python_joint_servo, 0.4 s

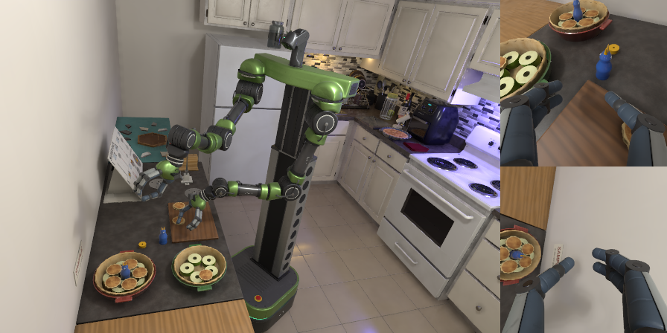R joints -23 63 54 -6 -96 23, 865 49 1281, 88 1 -48, 48 -6 87, 26, tips 0 -22 145, 12 21 147, -12 21 146. L joints -37 6 90 2 -42 107, 590 -67 941, 76 16 -63, 6 -98 -18, 63, tips 0 41 146, 12 -39 146, -12 -39 146. Torso joints 729. Camera 1327 875 1916, -68 -56 -47, -68 72 13
right.servo_j([-0.403, 1.092, 0.948, -0.104, -1.678, 0.406])
right.gripper.move(0.026)
right.move_thumb(0.000, -0.022, 0.145)
right.move_index(0.012, 0.021, 0.147)
right.move_middle(-0.012, 0.021, 0.146)
left.servo_j([-0.654, 0.099, 1.564, 0.035, -0.727, 1.866])
left.gripper.move(0.063)
left.move_thumb(0.000, 0.041, 0.146)
left.move_index(0.012, -0.039, 0.146)
left.move_middle(-0.012, -0.039, 0.146)
torso.move(0.729)

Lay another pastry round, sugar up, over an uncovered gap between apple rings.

right.gripper.move(0.027)
right.move_thumb(0.000, -0.023, 0.145)
right.move_index(0.012, 0.022, 0.147)
left.servo_j([-0.745, 0.175, 1.469, 0.250, -0.767, 1.716])
left.move_index(0.012, -0.040, 0.146)
